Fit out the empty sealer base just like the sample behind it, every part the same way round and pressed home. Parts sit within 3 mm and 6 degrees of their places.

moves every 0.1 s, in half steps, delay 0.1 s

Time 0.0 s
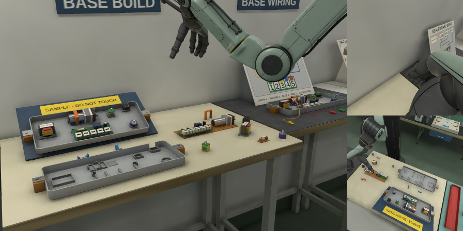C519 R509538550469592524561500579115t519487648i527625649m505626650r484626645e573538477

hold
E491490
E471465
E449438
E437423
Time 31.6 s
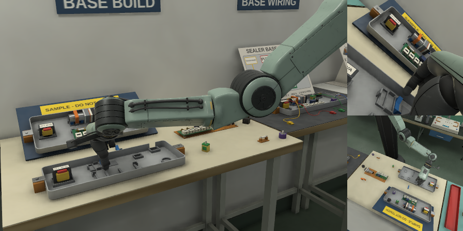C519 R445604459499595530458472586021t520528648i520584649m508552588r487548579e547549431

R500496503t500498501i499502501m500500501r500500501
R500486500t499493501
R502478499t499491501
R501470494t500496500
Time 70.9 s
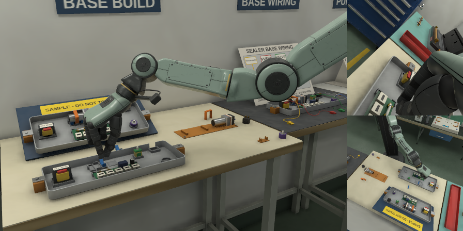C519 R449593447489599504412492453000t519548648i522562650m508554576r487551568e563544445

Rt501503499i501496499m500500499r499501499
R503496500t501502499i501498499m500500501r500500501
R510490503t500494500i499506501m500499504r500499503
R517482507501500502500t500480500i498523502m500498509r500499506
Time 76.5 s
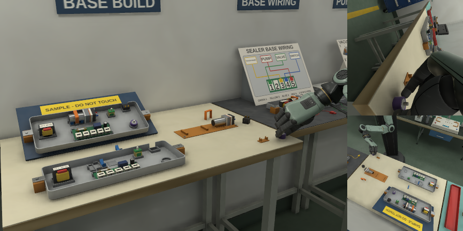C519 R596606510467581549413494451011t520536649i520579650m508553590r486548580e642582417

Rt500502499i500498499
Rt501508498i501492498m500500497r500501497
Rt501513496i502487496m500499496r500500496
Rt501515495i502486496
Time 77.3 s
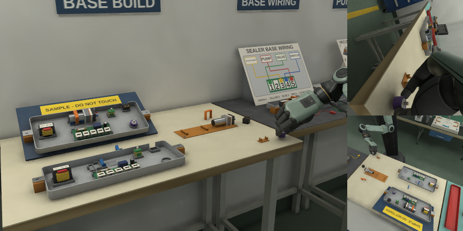C519 R595604510467581549413494452008t519538648i521577649m508552583r486548574e642582418

R453462492500506500500t502514496m500500496r500501497
R432466487500508500500
R415472484501510502500m500500497r500501497
R411480482501510502500
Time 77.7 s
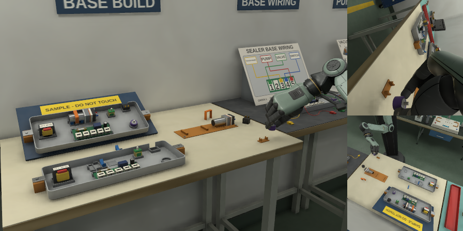C519 R583597507471581550410495457008t519537648i521577649m508552579r486549571e643582418

R413486481501510502500m500501498r500501498
R415488479501510502500
R413490478500510503500m500501499r500502499
R413492473500510503500
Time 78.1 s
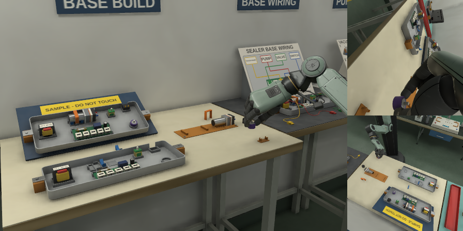C519 R564594503476581553407495464008t519537648i521577649m508553576r486551568e646582421

R412494472502510503500
R410496470501510502500
R408496467500510503500
R406496461500512503500
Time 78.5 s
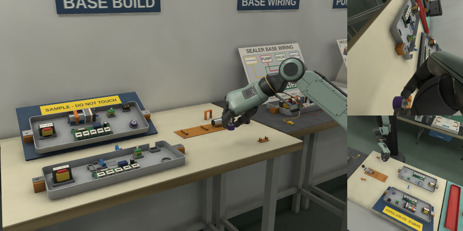C519 R542592496481581555404495474008t519537648i521577649m508554576r486552568e642582428

R406500456500512503500
R402502451501512502500
R399502447501514502500
R397504441500516503500
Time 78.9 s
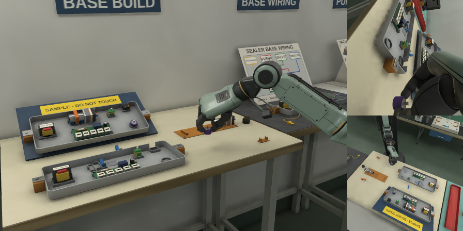C519 R520592485487581558401495485008t519537648i521577649m508554576r486552568e630582433

R400508438498516501500
R409510440500516500500
R422514445501514502500
R437518452500512503500
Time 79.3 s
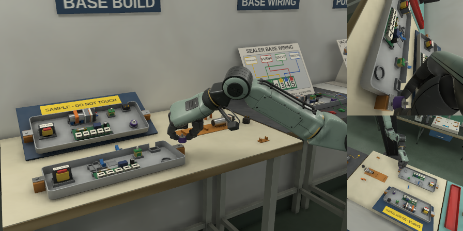C519 R501594472494581559400494497008t519537648i521577649m508554576r486552568e614579432

R452524463498508501500
R466530473500506500500
R481530484
R490524492
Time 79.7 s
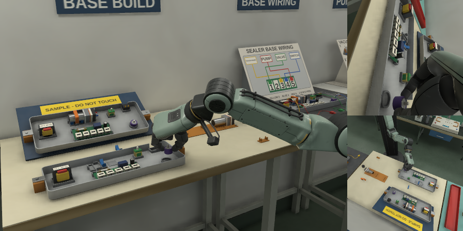C519 R493600466497581559400495503008t519537648i521577649m508554576r486552568e608577431

hold
R500504500
R503500500498500501500
hold
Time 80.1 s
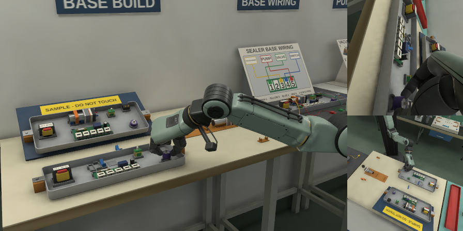C519 R493602465497581559400494503008t519537648i521577649m508554576r486552568e608577430

hold
R500502500
R499504498501500502500
R499508498
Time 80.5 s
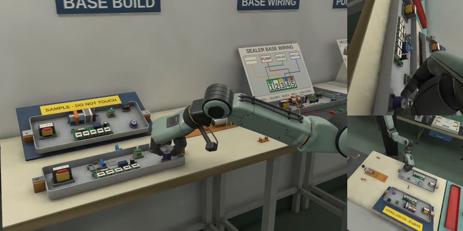C519 R493602465496581559400494503008t519537648i521577649m508554576r486552568e608577430

R500510500501502502500
R500510500
R500510500500502503500
hold
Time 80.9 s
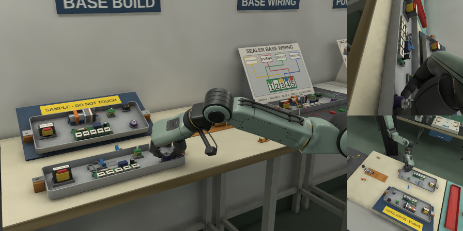C519 R492604465496581559400492504008t519538648i521577649m508554576r486552568e609577430

hold
hold
R500504500500502500500t504522493i504479493r500499500
R500508500t504527491i504474491
R502510499500504503500
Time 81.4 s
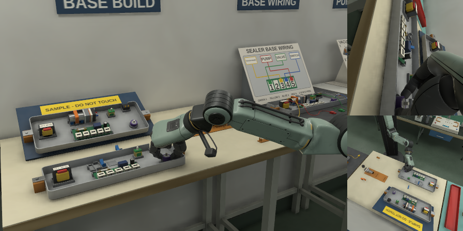C519 R492605465496581559400492505008t519538648i521577649m508554576r486552568e609577430

R502516499500504503500t505527490
R500522500500506503500i505474490
R500528500500506503500
R500530500498504501500
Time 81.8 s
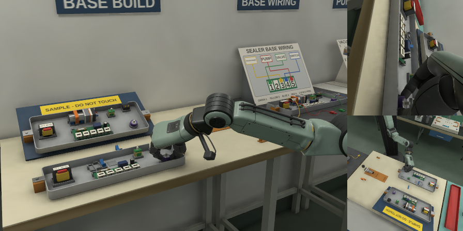C519 R492606465496580559401488509007t517539648i521577649m508554576r486551568e610577429

R501532502t506526490r500501500
R501532502499502498500
R501528502
R501518502498496494500
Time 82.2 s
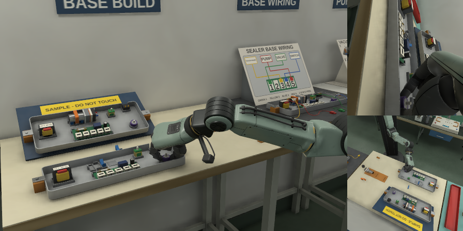C519 R492606465495580560402486511006t514539647i522577649m508554576r486552568e610577429

R501506504498490490500
R501498504499488488500
R501494502500488490500
R500494500t504526491
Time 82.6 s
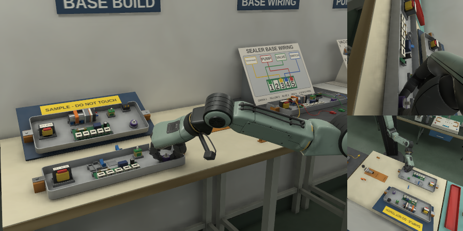C519 R492606465496580559400492505007t518539647i523577650m508554576r486552568e609577430

hold
hold
R500494500t501514496i501486496
R500492500t500500499i500499500
R497488500t500499500i500501500
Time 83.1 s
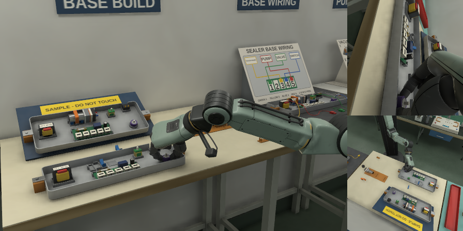C519 R492605465496581559400493503008t519538648i523577650m508554576r486552568e609577430

R498480501
R501476502498502501500t500501500i500501500
R506474505497504502500t500498500i500502500m500500501r500499501
R517466517494512509500t500492500i498507500m500499506r500498505
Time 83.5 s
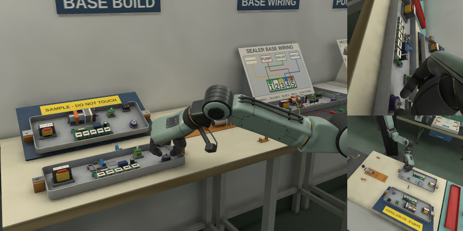C519 R492601465496581558400492504010t519537648i523578650m508554576r486552568e608577430

R531462530490520517500t501489500i498510500m500498509r500497508
R544462542486528525500t501488500i498512500m500498509r500497508
R555468550484534529500t501490500i499509500m500500507r500499506
R564474560483540534500t500494501i499504500r500500504
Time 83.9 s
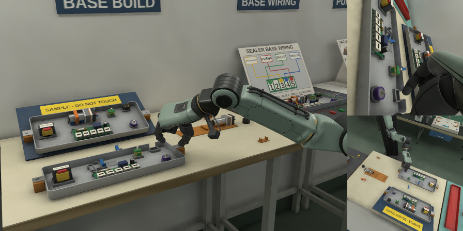C519 R498594471493585553404481518024t519526648i521588650m508552585r486549575e613578431

R573478569482544537500m500501503
R579482574485546538500
R583486576487548536500
R588490580487548534500
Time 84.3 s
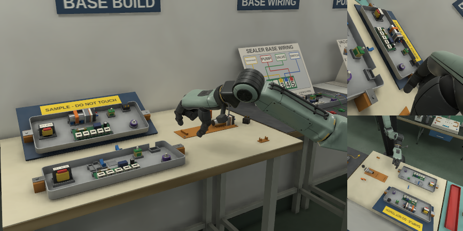C519 R516588487483589543427460555033t519520649i520592650m508552589r486549579e630582431

R590494583486550532500
R593498586482552530500
R591502588481550528500
R589506584479550529500
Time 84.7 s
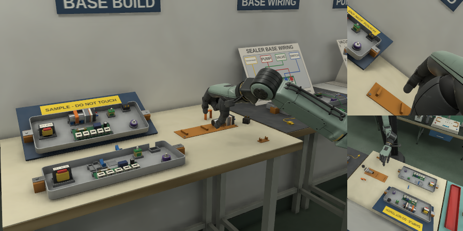C519 R533587504477589539459455579033t519520649i520592650m508552590r486549579e637582430

R586510581477550531500
R584514578477550531500
R582516574479548529500
R574518567480546531500
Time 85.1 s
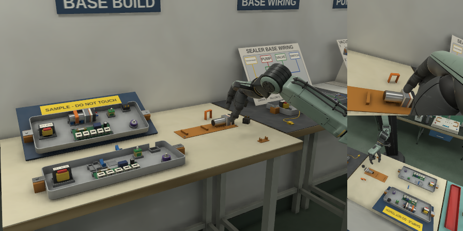C519 R554589524467589532507468595033t519520649i520592650m508552590r486549579e639582430

R567520560483542532500
R558518552488538528500
R550518543490534524500
R540516536492528523500
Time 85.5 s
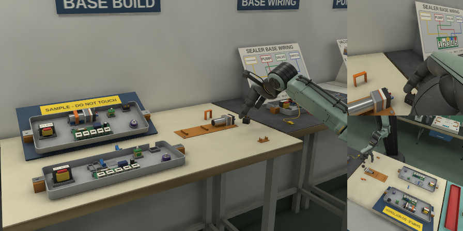C519 R567592536456584533540486590033t519520649i520592650m508552590r486549579e639582431

R532512529495524518500
R525510522496518512500
R518508515497512510500
R510504508499508506500
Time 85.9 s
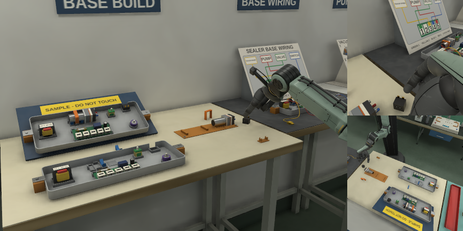C519 R574595542451579536555496583033t519520649i520592650m508552590r486549579e639582431

hold
hold
hold
R498496501500494497500
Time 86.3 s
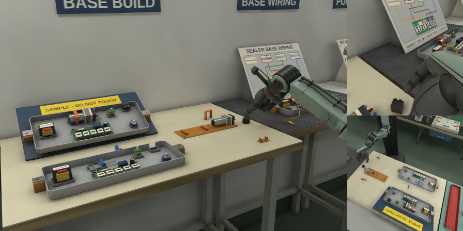C519 R574595543450578537557497582033t519520649i520592650m508552590r486549579e639582431

R500492503503486493500
R502492503504480488500
R503494505506472484500
R502494506508464480500
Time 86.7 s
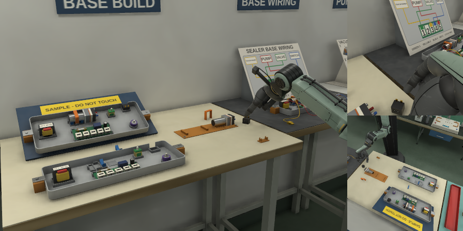C519 R574594543451581534549493587033t519520649i520592650m508552590r486549579e639582431

R502494506511456478500
R503494508512454479500
R503496508512454479500
R502496506513454481500
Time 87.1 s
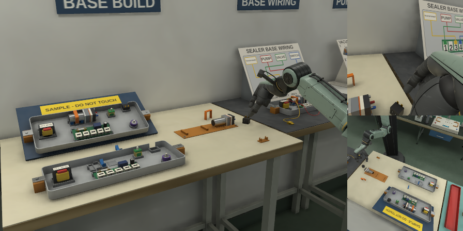C519 R575593545456587524513479597033t519520649i520592650m508552590r486549579e640582431

R503498505515454482500
R505498507515454482500
R503498508513454484500
R503500508513452484500
